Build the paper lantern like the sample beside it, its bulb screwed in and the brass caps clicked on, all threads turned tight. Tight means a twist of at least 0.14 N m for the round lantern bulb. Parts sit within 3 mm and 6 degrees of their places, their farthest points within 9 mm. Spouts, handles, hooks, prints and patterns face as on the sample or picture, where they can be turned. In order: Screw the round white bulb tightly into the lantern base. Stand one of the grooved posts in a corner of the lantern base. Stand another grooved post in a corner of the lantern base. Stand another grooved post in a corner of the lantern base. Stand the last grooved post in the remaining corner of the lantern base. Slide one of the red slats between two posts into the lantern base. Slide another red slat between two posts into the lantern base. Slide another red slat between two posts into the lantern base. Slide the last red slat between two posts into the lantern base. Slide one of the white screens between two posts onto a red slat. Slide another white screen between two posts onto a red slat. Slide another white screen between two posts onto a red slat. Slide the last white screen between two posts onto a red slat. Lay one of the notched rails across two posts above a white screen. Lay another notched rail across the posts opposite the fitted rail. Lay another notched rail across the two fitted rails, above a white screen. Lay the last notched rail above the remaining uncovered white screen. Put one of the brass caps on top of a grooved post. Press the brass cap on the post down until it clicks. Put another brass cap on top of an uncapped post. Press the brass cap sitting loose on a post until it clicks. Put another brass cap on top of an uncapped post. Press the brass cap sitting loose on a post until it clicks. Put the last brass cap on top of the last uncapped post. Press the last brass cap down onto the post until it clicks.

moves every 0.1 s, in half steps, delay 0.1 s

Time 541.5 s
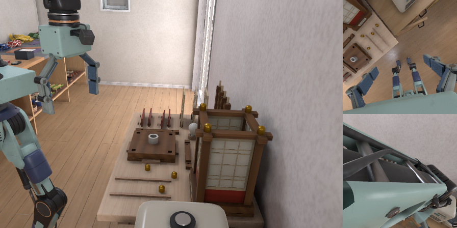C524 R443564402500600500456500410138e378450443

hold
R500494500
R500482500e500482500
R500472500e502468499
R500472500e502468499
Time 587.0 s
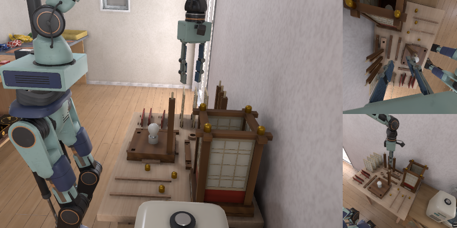C524 R524566477500600500416500446044e452461514

R577504524500430500500
R578506526501430497500
R577506524501428497500
R577510524499428498500
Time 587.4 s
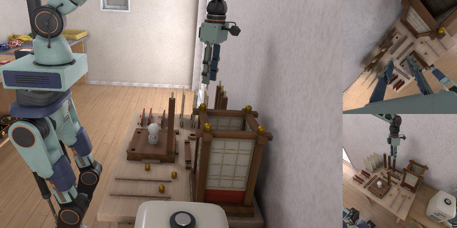C524 R541567483500600500456500410044e462470510

R574516524500432500500
R555524519502450499500
R534528510501468497500
R515518505501486497500
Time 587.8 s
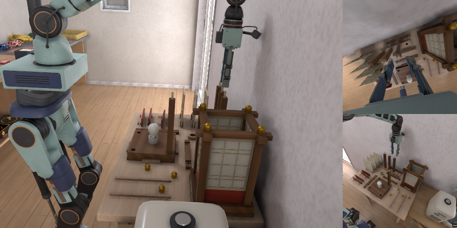C524 R553571487500600500495500400044e470481507

R505506501
hold
hold
R501520502500498500500
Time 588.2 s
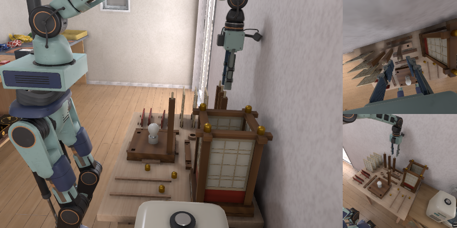C524 R554572487501600500496500400044e471482506

R501542502
R500556500
R498562501
R498566501e512524509
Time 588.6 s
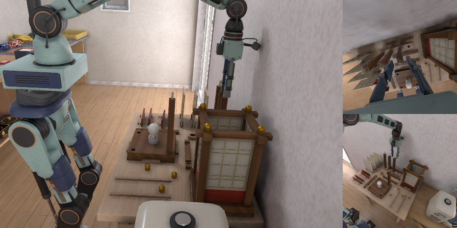C524 R554582487500600500497500400044e472484506

R500566500
R500564500
R499566498
R500566500
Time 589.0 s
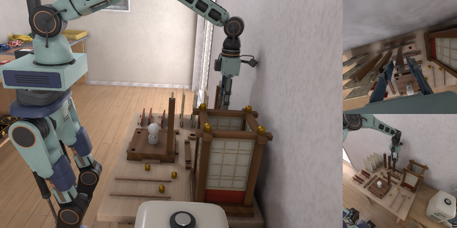C524 R554598487500600500497500400044e476492507

R500564500
R500552500
R500536500
R500518500
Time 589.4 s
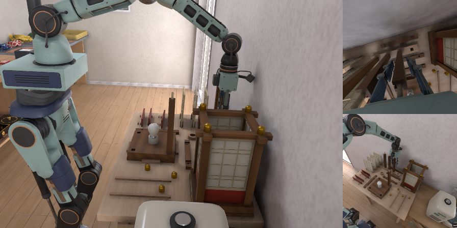C524 R554610487500600500497500400044e479499507

hold
hold
R500498500499500498465
R500500500
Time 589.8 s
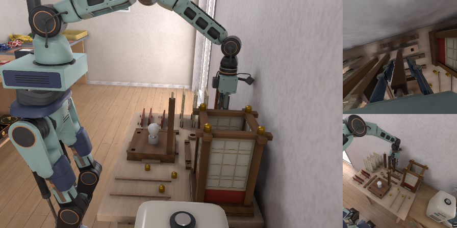C524 R554610487501600500497500400042e479499507

R500500500500500500500
hold
hold
hold
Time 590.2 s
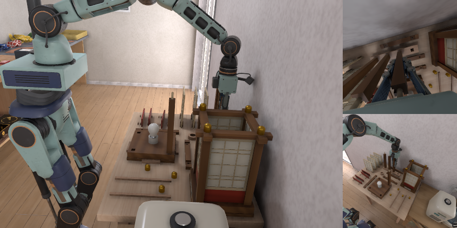C524 R554610487501600500497500400021e479499507

hold
hold
R500478500
R498450501
R491422501500504500500
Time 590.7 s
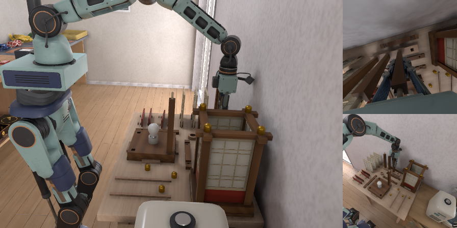C524 R554607487501600500497500400021e478495507

R478406502500512500500
R449410504501526502500
R421422507501540502500e440410533
R407444508501548502500
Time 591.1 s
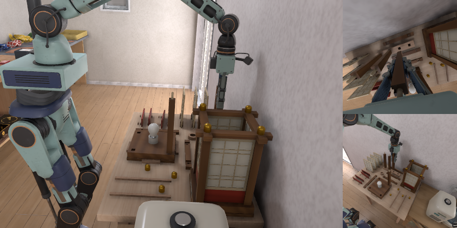C524 R546588488501600500483501401021e467477511

R401464509499552503500
R396478505499554503500
R391484499499558503500
R382484493501564502500
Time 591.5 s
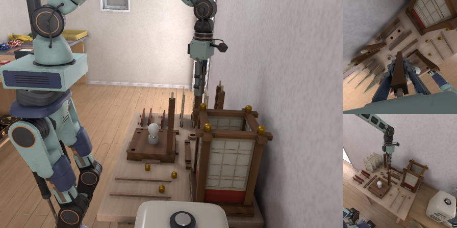C524 R524581489502600500446501416021e452461517

R379484483501564502500
R383482474499564503500
R386484465500564504500e434460499
R399488462501556502500e443468494
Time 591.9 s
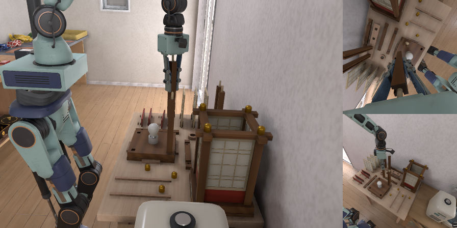C524 R498577485502600500413502451021e435450517

R409496460499550503500e453474488
R410520458499552503500e474486487
R413550458499552503500
R433582470498538501500
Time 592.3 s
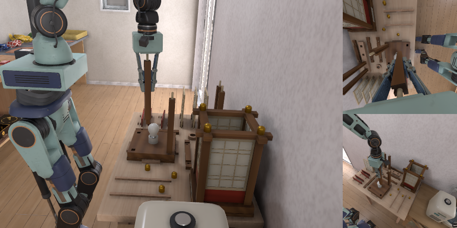C524 R477580477501600501401502490021e429446514

R461598481498522501500
R481588491498510501500
R494562497
R497530499502500499500
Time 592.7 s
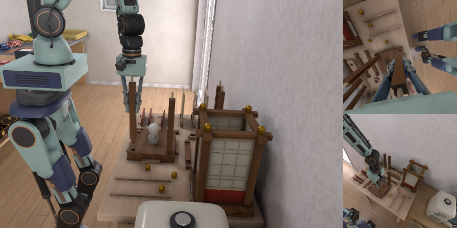C524 R469599473500600499400500505021e444454509

R500508500
hold
hold
R501506502
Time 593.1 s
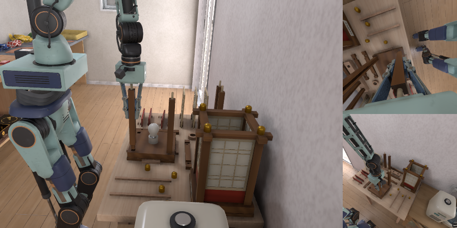C524 R469601473501600500400501505021e445454508

R501514502498500501500
R501518502
R501518502
hold
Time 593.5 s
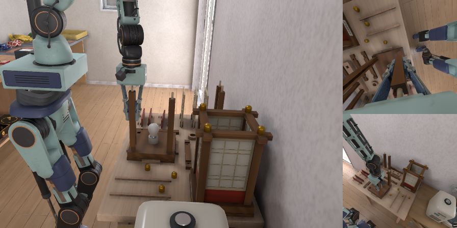C524 R470604473500600499400500505021e448456507

hold
R500504500
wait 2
R500510500
R500518500
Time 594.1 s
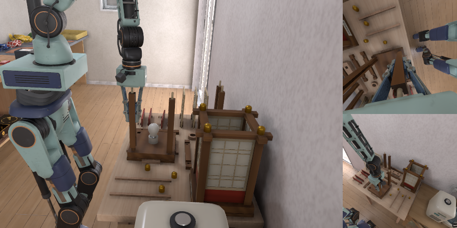C524 R469605473501600500400501505021e448456507

R499522498
R499522498
R498520501
R500518500
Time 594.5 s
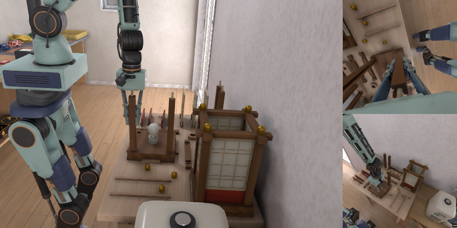C524 R470608473501600500400501505021e450458504

hold
hold
hold
R497508499
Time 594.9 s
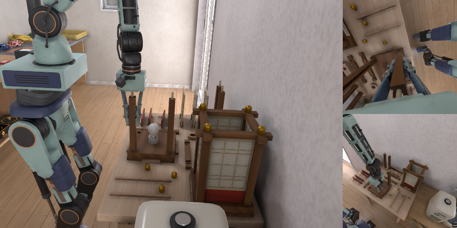C524 R470608473501600499400501505021e451458504

R496502500
R496500500
hold
hold
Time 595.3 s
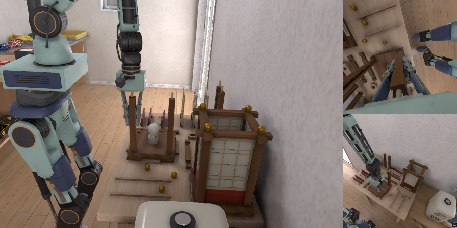C524 R469608473501600499400502505021e450458504

R496500500501500502523
hold
hold
hold
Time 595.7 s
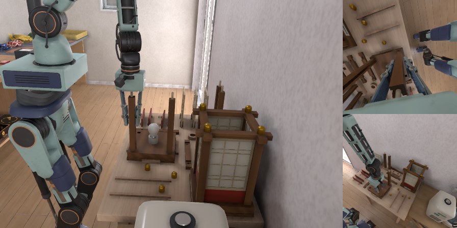C524 R469608473501600500400501505040e450458503

hold
hold
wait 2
R502474499
R502444499
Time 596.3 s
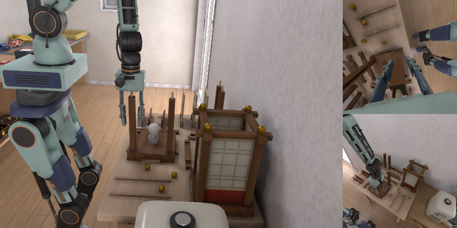C524 R469608473501600500400501505044e448457505

R500412500
R500390500
R500380500
R504386502
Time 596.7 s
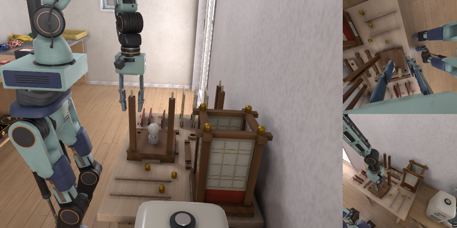C524 R469590473501600500400501505044e435448511

R518406508e422474502
R540432513
R575458525
R602476535
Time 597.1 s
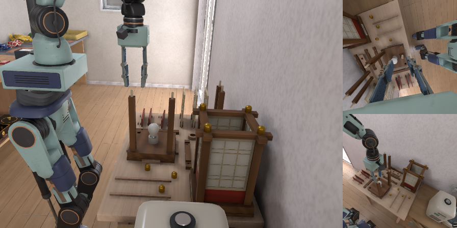C524 R475568475501600500400501505044e420443514

R615490541
R619498544500498500500
R618502542
R618502542
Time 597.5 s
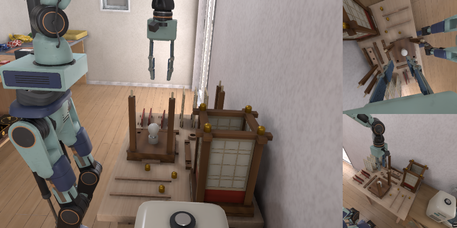C524 R500566484500600499400500505044e437453523

R618502542
R618504542
R617506540501498497500e569566515
R617506540
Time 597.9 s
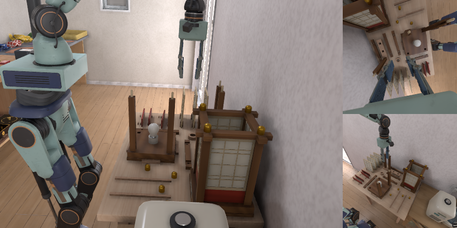C524 R526567493499600499400499504044e454466528

R618508542
R611512539
R583524527
R551528516
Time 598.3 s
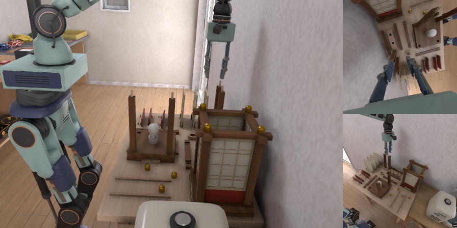C524 R550569502499600499400499503044e468484525

R523518507
hold
R502500499
hold
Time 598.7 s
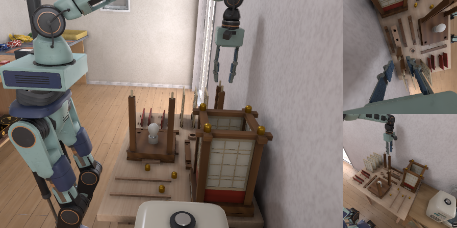C524 R554572503500600500400500504044e470487524

R502502499
R502518499502498499500
R501540497
R501556497500498500500
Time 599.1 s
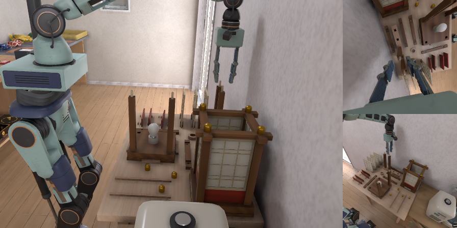C524 R555575503501600500400501503044e471488524

R501562502
R501564502
R500566500
R499566498e510530508
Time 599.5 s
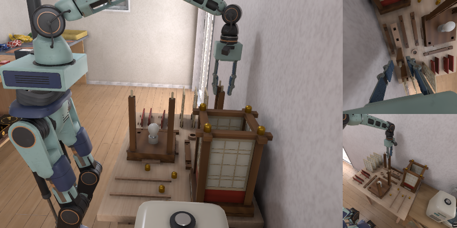C524 R555589503501600500400501502044e474494525

R500564500
R501564502
R500564500
R499552498
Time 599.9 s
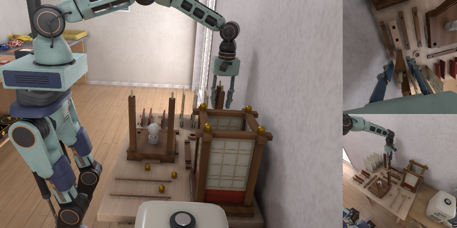C524 R555603503500600500400500502044e476501525

R500538500
R500518500
R500506500
hold
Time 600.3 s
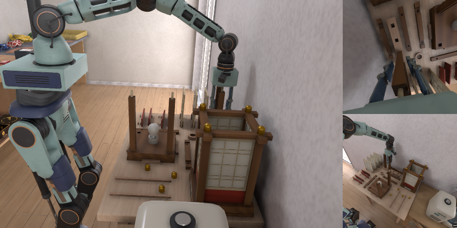C524 R555610503501600500400501502044e477504525

R500500500500500500465
hold
hold
hold
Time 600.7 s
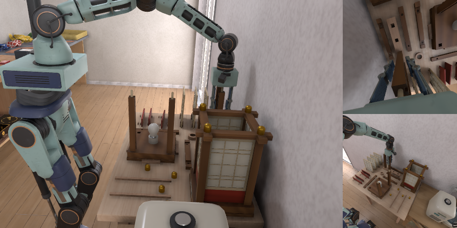C524 R555610503501600500400501502029e477504525

hold
hold
hold
hold
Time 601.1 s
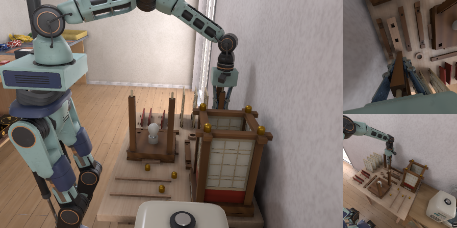C524 R555610503501600500400501502021e477504525

R500478500
R498456501500498500500
R491440501500492500500
R480436502500482500500
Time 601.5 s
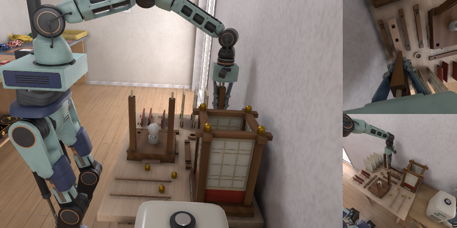C524 R554602503501600500400501500021e475498525

R460454503500464500500
R442478504500448500500e467440515
R433492505499438503500
R429494505499434503500
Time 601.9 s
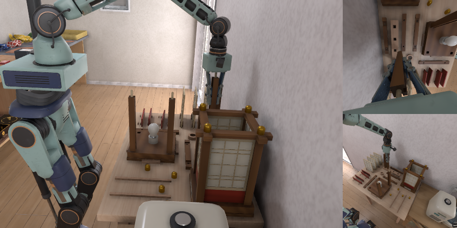C524 R543596504501600500407502464021e468484528

R429496505499436503500
R429496505499436503500
R431496506499434503500
R429496505499434503500
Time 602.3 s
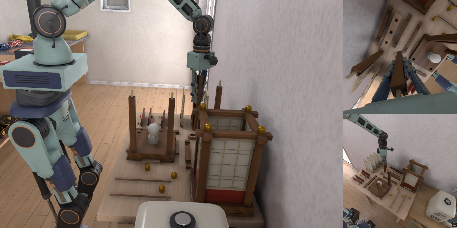C524 R527595505501600500435501424021e460472526

R429496505500436500500
R430498504500436500500
R435502504499438503500
R442510504499446503500
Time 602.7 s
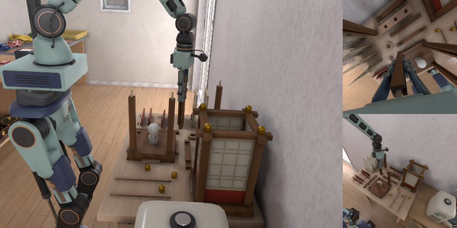C524 R514595506501600500473500404021e453464523

R464526502499466503500
R484536500501486502500
R496526500
R500508500500500500500
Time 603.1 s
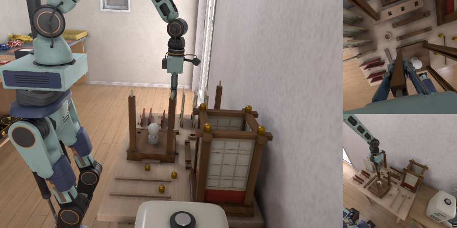C524 R507601507500600500494500400021e453463520

hold
hold
R499506498502500499500
R497512499
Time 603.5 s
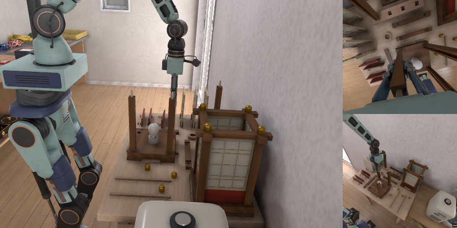C524 R507601507500600500495500400021e453463519

R497518499e508508502
R500518500e510510506
R500512500e507506500
Re503504501
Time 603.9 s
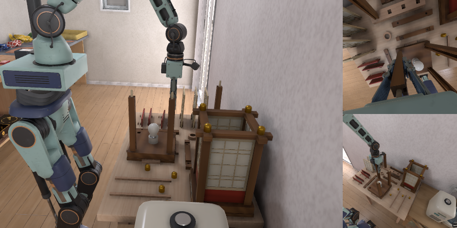C524 R507604507500600501495501400021e455464520

hold
hold
R500510500
R500518500
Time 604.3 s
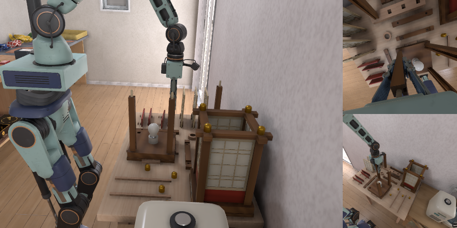C524 R507605507500600501495501400021e455465520

R500524500
R500524500
R500522500
R500518500
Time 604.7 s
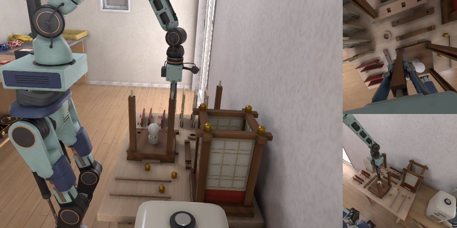C524 R507608506500600501495501400021e457467519

hold
hold
R498508501
R498502501500500500523
R500500500
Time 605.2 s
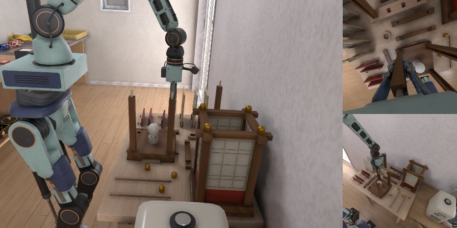C524 R507608506501600501495501400021e457467519

R500500500
hold
hold
hold
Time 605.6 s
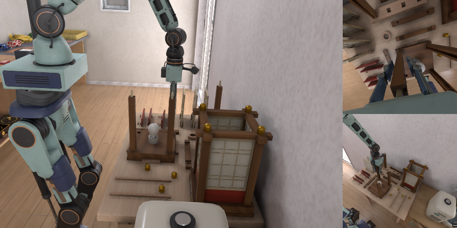C524 R507608506501600501495501400044e457467519

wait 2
R500474500
R500444500
R500410500
R500388500
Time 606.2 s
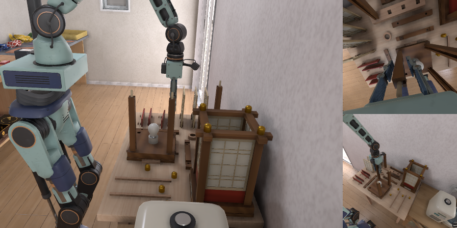C524 R506600507501600501495501400044e450460519

R500380500
R503386501501502502500
R514408504501512502500
R529432506499526503500
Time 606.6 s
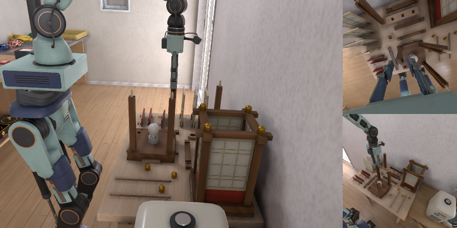C524 R507575507501600501493501400044e437451517

R550458515499544503500e516514528
R569478519500562500500
R578492522500570500500
R579498521500572500500
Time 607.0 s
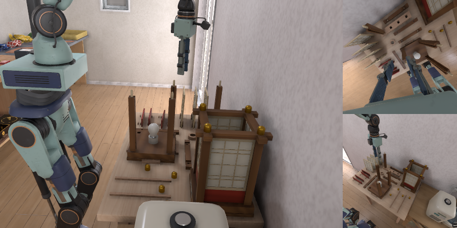C524 R519566510501600501456501410044e444456524

R578502522500570500500
R576504523499570498500
R577506520499570498500
R577506520499570498500
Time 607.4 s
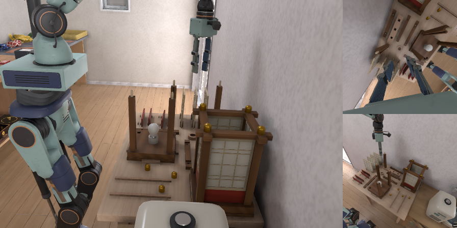C524 R534566514500600500420500440044e453466528

R577510520499570498500
R574516519501568497500
R555524514501550497500
R532528507502532499500
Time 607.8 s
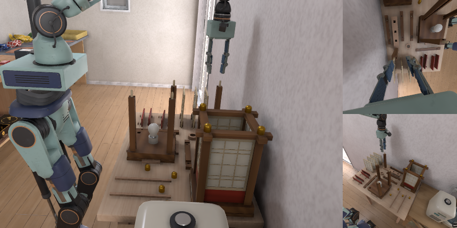C524 R552569519500600499400500493044e467484530

R515518505501516497500
R505506501
hold
hold
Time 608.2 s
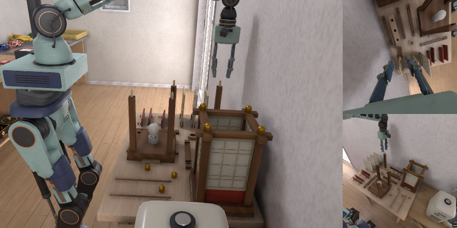C524 R555572520501600499400501504044e468487530

hold
hold
R500520500
R500542500501500502500
